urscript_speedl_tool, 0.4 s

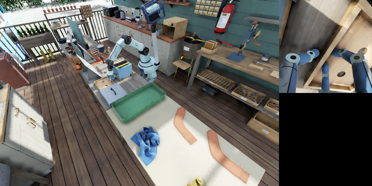R -435 964 1246, -14 98 -12, -79 -18 -58, 36, tips 0 -25 147, 23 13 147, -22 13 147. Base. Camera 984, -3 70 71, 100 5 0

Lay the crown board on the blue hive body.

speedl(in_tool([0.000, 0.000, 0.000, 0.00, 0.00, 0.00]), a=5)
rq_move(222)
set_thumb([0.000, 0.015, 0.000])
set_index([-0.015, -0.008, 0.000])
set_middle([0.013, -0.008, 0.000])
set_base([0.000, 0.000, 0.000])
